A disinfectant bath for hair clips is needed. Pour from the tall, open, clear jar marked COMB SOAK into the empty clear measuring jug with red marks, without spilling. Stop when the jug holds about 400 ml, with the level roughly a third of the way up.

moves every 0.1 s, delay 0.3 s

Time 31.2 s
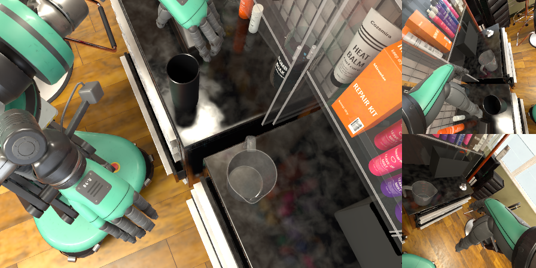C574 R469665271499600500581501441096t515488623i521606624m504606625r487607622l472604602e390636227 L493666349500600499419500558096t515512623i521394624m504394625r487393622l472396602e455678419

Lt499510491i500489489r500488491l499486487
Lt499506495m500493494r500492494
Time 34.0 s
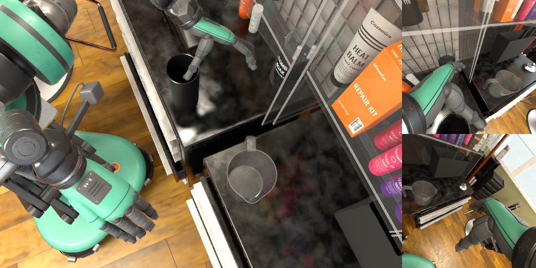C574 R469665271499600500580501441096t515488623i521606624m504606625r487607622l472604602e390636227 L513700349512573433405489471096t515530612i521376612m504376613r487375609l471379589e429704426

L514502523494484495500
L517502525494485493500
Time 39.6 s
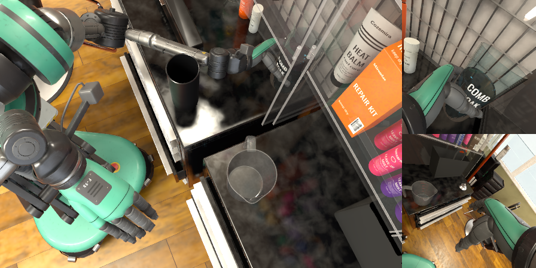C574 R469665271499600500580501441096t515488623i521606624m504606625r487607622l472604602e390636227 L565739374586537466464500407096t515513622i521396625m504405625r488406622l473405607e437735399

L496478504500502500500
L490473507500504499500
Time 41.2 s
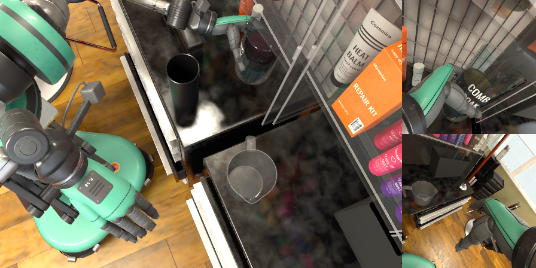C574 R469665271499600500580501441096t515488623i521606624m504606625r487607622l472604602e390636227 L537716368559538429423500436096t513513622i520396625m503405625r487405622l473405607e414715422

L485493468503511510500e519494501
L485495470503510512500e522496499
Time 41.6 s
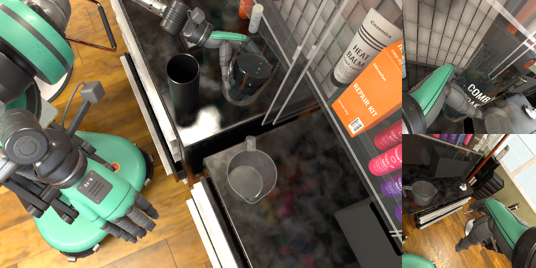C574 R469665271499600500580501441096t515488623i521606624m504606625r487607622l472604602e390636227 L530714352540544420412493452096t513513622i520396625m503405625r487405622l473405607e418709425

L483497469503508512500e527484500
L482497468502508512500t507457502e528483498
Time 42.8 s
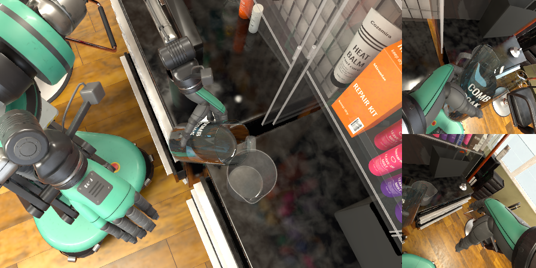C574 R469665271499600500580501441096t515488623i521606624m504606625r487607622l472604602e390636227 L503719311481554418416448485096t515513622i520396625m503405625r487405622l473405607e449693421

L494499497499502502500
hold
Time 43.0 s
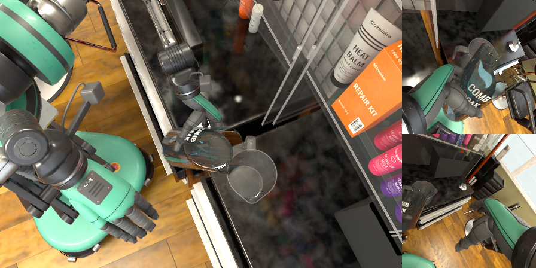C574 R469665271499600500580501441096t515488623i521606624m504606625r487607622l472604602e390636227 L499721308475552418418443489096t514513622i520396625m503405625r487405622l473405607e451691420

L498497501
hold
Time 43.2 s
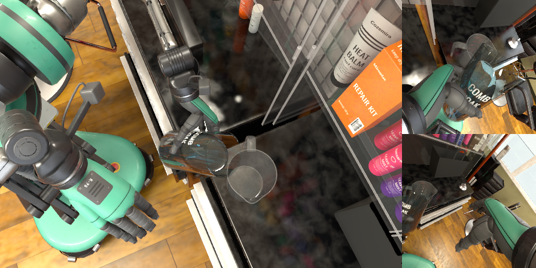C574 R469665271499600500580501441096t515488623i521606624m504606625r487607622l472604602e390636227 L498721307474551418419443490096t514513622i520396625m503405625r487405622l473405607e451691420

hold
Lt503459502
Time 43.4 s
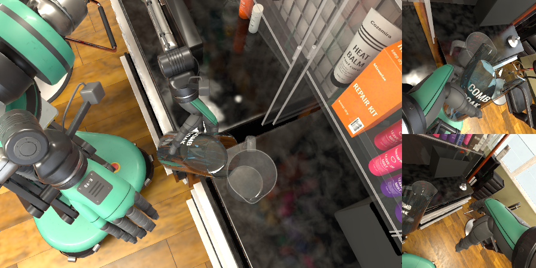C574 R469665271499600500580501441096t515488623i521606624m504606625r487607622l472604602e390636227 L498721307473551418419442491096t514513622i520396625m503405625r487405622l473405607e452691420

hold
L499496501
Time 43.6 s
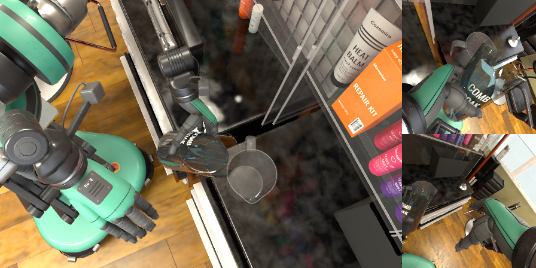C574 R469665271499600500580501441096t515488623i521606624m504606625r487607622l472604602e390636227 L498721307473551418419442491096t514513622i520396625m503405625r487405622l473405607e451691420

L498495501
hold
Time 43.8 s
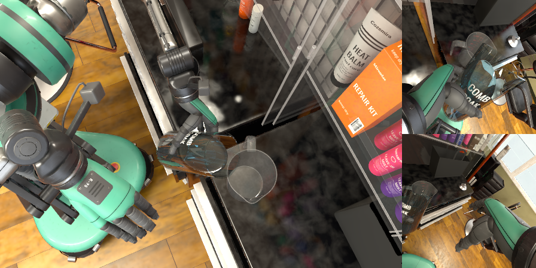C574 R469665271499600500580501441096t515488623i521606624m504606625r487607622l472604602e390636227 L498721307473551418419442491096t514513622i520396625m503405625r487405622l473405607e451691420

hold
hold
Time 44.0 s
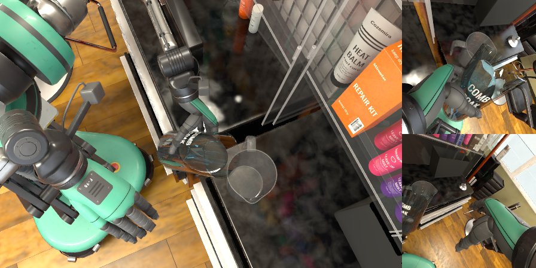C574 R469665271499600500580501441096t515488623i521606624m504606625r487607622l472604602e390636227 L498721307473551418419442491096t513512622i520396625m503405625r487405622l473405607e451691420

L501496501501500502500
L503495501502500504500
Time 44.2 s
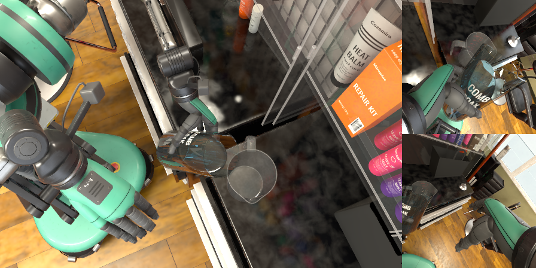C574 R469665271499600500580501441096t515488623i521606624m504606625r487607622l472604602e390636227 L498721307473551418419442491096t513512622i520396625m503405625r487405622l473405607e451691420

L505494502503500507500
L507493503504500509500
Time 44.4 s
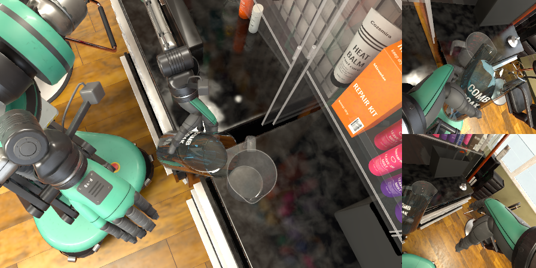C574 R469665271499600500580501441096t515488623i521606624m504606625r487607622l472604602e390636227 L498721307473551418419442491096t513512622i520396625m503405625r487405622l473405607e451691420

L509491503505500510500
L509490502505500511500t505460503m501516500r500508501
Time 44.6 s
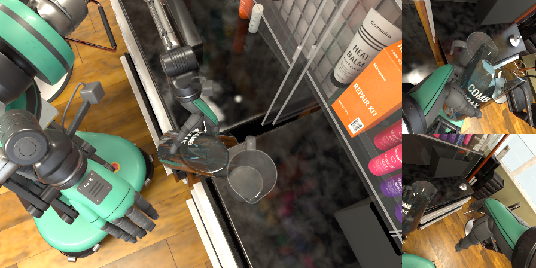C574 R469665271499600500580501441096t515488623i521606624m504606625r487607622l472604602e390636227 L499721307471551419421439490096t513512622i520396625m503405625r487405622l473405607e453690419

L506491502505500510500
L503491502504500508500
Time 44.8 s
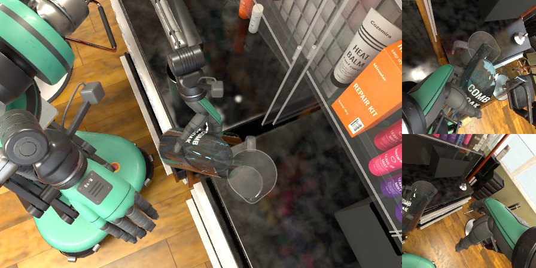C574 R469665271499600500580501441096t515488623i521606624m504606625r487607622l472604602e390636227 L500720307467551421426434488096t513512622i520396625m503405625r487405622l473405607e455687418

L501492501503500507500
L499493501503500507500
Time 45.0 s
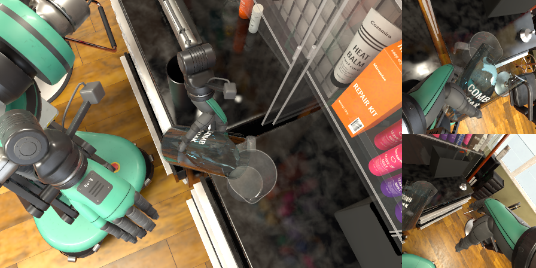C574 R469665271499600500580501441096t515488623i521606624m504606625r487607622l472604602e390636227 L502719308463551423432428485096t513513622i520396625m503405626r487405622l473405607e458683416

L498493501503500506500
L498493501503500506500t502448502i500530503m501518498r501505500l500502501
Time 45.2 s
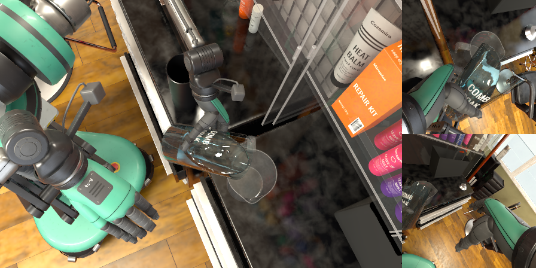C574 R469665271499600500580501441096t515488623i521606624m504606625r487607622l472604602e390636227 L503717308459551424437424483096t514513622i520396625m503405626r487405622l473405607e461679413

L499493501503500506500l500504502
L499493501502500506500
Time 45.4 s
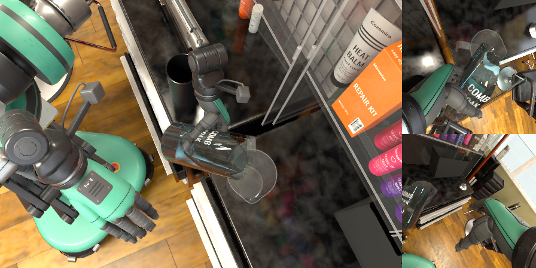C574 R469665271499600500580501441096t515488623i521606624m504606625r487607622l472604602e390636227 L502717308457551425440422482096t514513622i520396625m503405626r487405622l473405607e462678413

L499494501502500504500
L499495501502500503500
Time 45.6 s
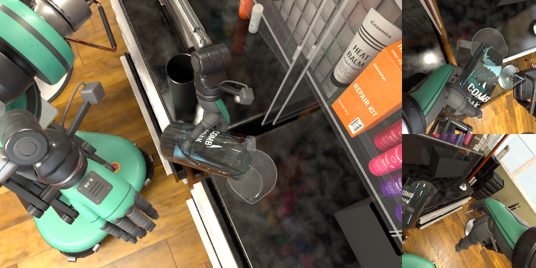C574 R469665271499600500580501441096t515488623i521606624m504606625r487607622l472604602e390636227 L502716308455550426444420480095t514511623i520399625m504404626r487404622l472405607e463677412

L499495501501500502500
L499495501501500502500
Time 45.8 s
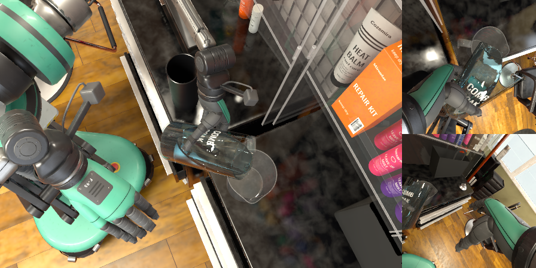C574 R469665271499600500580501441096t515488623i521606624m504606625r487607622l472604602e390636227 L502715308453549427447418479094t514509624i520400625m504402625r487402621l472408608e464675411

hold
L499496500500500502500
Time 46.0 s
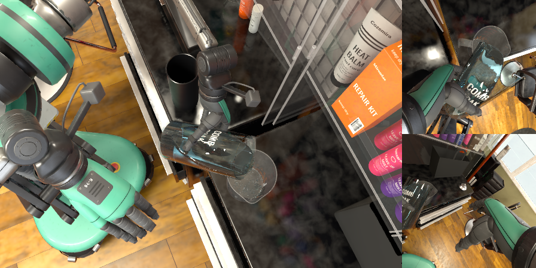C574 R469665271499600500580501441096t515488623i521606624m504606625r487607622l472604602e390636227 L502715308452549428449417478094t514509624i520400625m504402625r487402621l472408608e465674410

L499496500501500502500
L499495501
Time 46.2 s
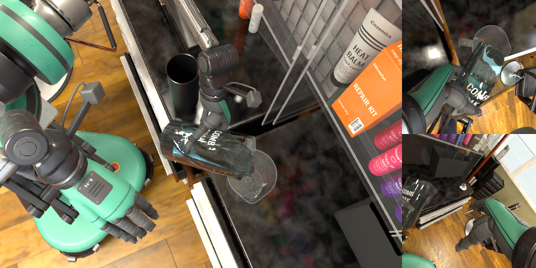C574 R469665271499600500580501441096t515488623i521606624m504606625r487607622l472604602e390636227 L502715308451549428450417477094t514509624i520400625m504402625r487402621l472408608e465673409

L499495501501500501500
L499495501500500502500
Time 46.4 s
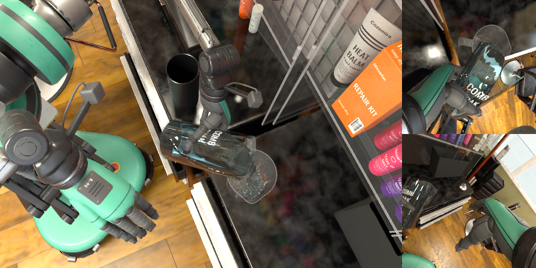C574 R469665271499600500580501441096t515488623i521606624m504606625r487607622l472604602e390636227 L502715308451549428451416477094t514509624i520400625m504402625r487402621l472408608e466673409

L499496500500500502500
L500496501501500502500
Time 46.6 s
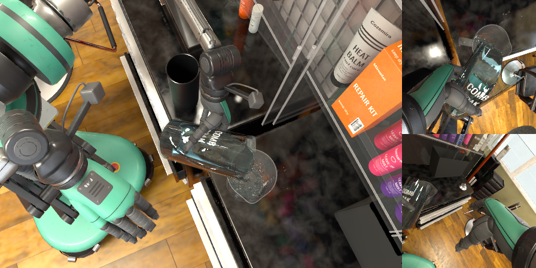C574 R469665271499600500580501441096t515488623i521606624m504606625r487607622l472604602e390636227 L502714308450549428451416476094t514509624i520400625m504402625r487402621l472408608e466672409

L500496501
L499496501501500501500
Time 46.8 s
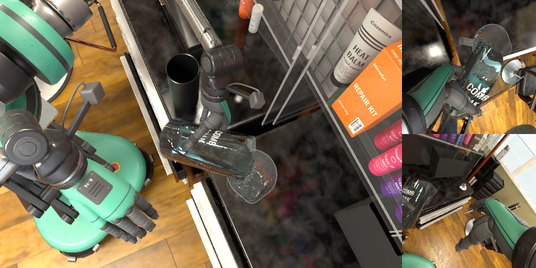C574 R469665271499600500580501441096t515488623i521606624m504606625r487607622l472604602e390636227 L502714308449548428453415476094t514509624i520400625m504402625r487402621l472408608e466672408

L499496500501500502500
L499495500
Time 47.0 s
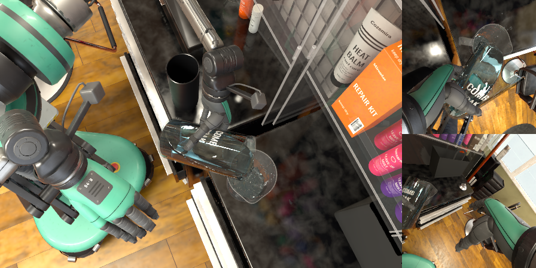C574 R469665271499600500580501441096t515488623i521606624m504606625r487607622l472604602e390636227 L502714308449548429454415475094t514509624i520400625m504402625r487402621l472408608e467671408

L499496501501500501500
L500496501501500502500
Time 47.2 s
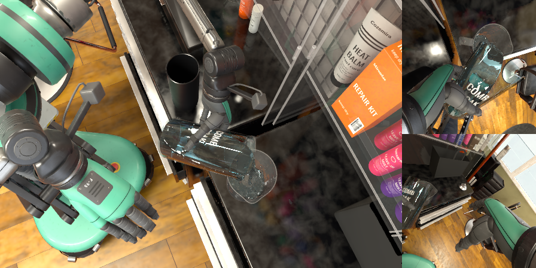C574 R469665271499600500580501441096t515488623i521606624m504606625r487607622l472604602e390636227 L502714308448548429455414475094t514509624i520400625m504402625r487402621l472408608e467671408

L500495501
L499496500500500501500
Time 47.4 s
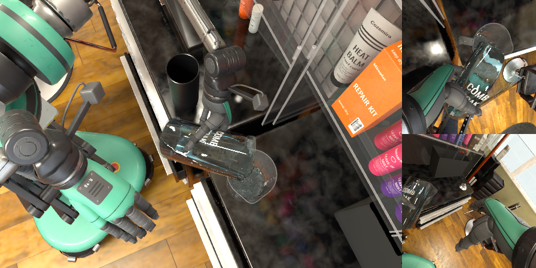C574 R469665271499600500580501441096t515488623i521606624m504606625r487607622l472604602e390636227 L502714308448548429456414475094t514509624i520400625m504402625r487402621l472408608e467671407

L499496500501500501500
L499496501501500502500
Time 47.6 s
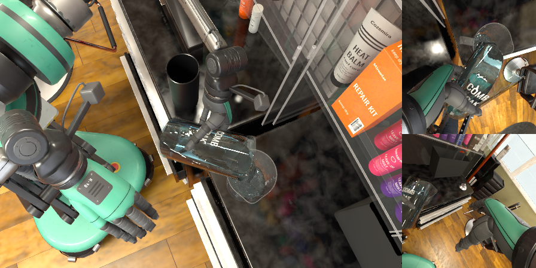C574 R469665271499600500580501441096t515488623i521606624m504606625r487607622l472604602e390636227 L502713308447547430457414474094t514509624i520400625m504402625r487402621l472408608e468670407

hold
L500496500501500501500
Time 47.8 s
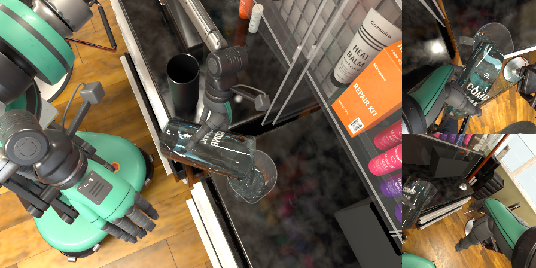C574 R469665271499600500580501441096t515488623i521606624m504606625r487607622l472604602e390636227 L502713308447547430457413474094t514509624i520400625m504402625r487402621l472408608e468670406

L500496500501500502500
hold
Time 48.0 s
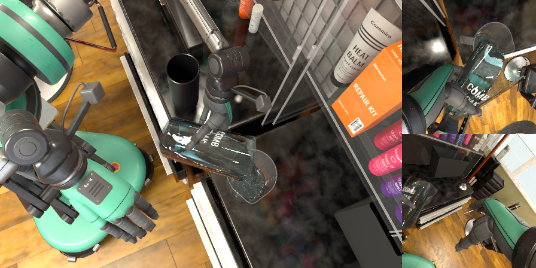C574 R469665271499600500580501441096t515488623i521606624m504606625r487607622l472604602e390636227 L502713308446547430459413473094t514509624i520400625m504402625r487402621l472408608e468669406

L499496501500500501500
L499495501501500502500e501502500
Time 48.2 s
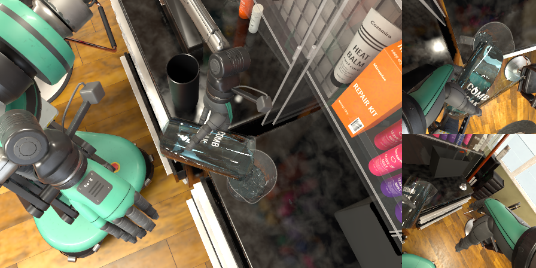C574 R469665271499600500580501441096t515488623i521606624m504606625r487607622l472604602e390636227 L502713308445547430460413473094t515509624i520400625m504402625r487402621l472408608e469668405

hold
hold
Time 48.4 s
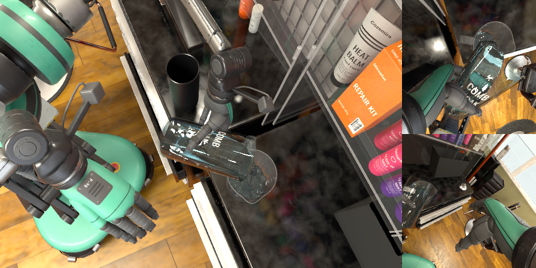C574 R469665271499600500580501441096t515488623i521606624m504606625r487607622l472604602e390636227 L502713308445547430460412473094t515509624i520400625m504402625r487402621l472408608e469668405

L500497500499500499500
L499499500498500496500
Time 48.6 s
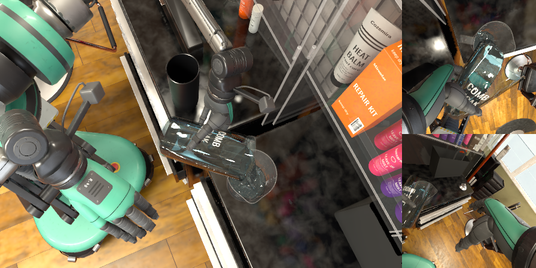C574 R469665271499600500580501441096t515488623i521606624m504606625r487607622l472604602e390636227 L502712308445546431462412472094t515509624i520400625m504402625r487402621l472408608e469669405

L498502501496500491500
L498505502495500488500
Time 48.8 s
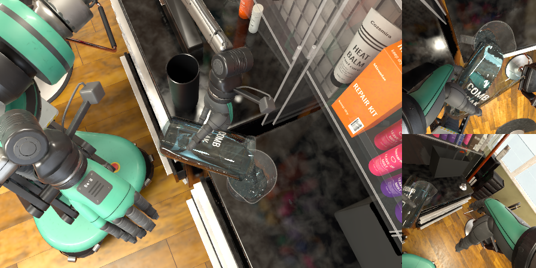C574 R469665271499600500580501441096t515488623i521606624m504606625r487607622l472604602e390636227 L502712308445546431462412472094t515509624i520400625m504402625r487402621l472408608e469669405

L498506501493500485500
L499506501492500484500
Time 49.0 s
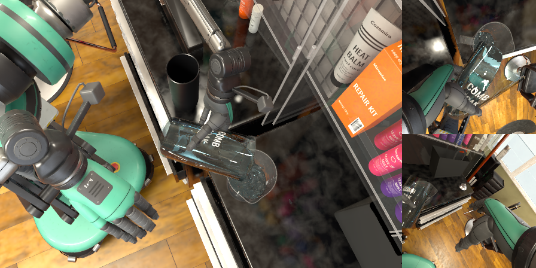C574 R469665271499600500580501441096t515488623i521606624m504606625r487607622l472604602e390636227 L502713308447547430458413474094t515509624i520400625m504402625r487402621l472408608e469670405

L499506501493500484500
L497505501494500485500
